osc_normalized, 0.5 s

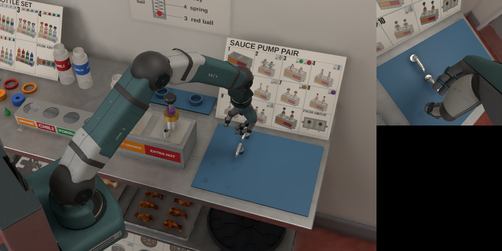R 635 49 144, -35 41 -84, 64 -55 -54, 26, tips 15 26 124, 21 67 125, 4 68 126. Base. Camera -166 -826 1350, 41 57 -71, 80 -61 -3

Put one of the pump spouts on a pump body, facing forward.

[0.127, -0.150, -0.306, 0.019, 0.150, -0.286, 0.46, 0.000, 0.000, 0.000, 0.000, 0.000, 0.000, 0.000, 0.000, 0.000, 0.000, 0.000, 0.000]
